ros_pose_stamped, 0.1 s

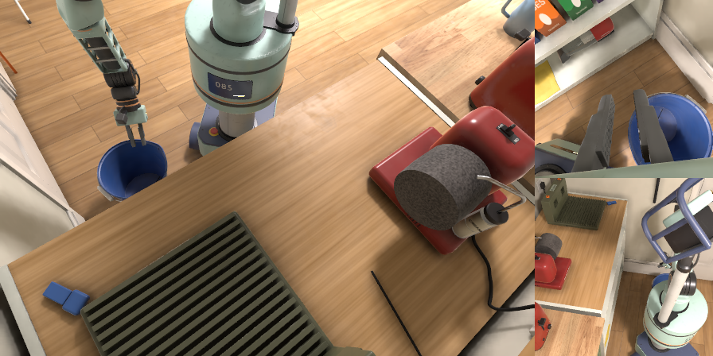R 385 -248 579, 58 25 -77, 38 -93 -1, 20. Camera 872 142 1516, -44 3 -90, -15 98 10
pose: {position: {x: 0.3852, y: -0.2483, z: 0.5793}, orientation: {x: -0.925, y: -0.180, z: -0.328, w: 0.070}}
gripper: {position: 0.0200}

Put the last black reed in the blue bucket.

pose: {position: {x: 0.4164, y: -0.2182, z: 0.6423}, orientation: {x: -0.900, y: -0.210, z: -0.371, w: 0.086}}
gripper: {position: 0.0170}
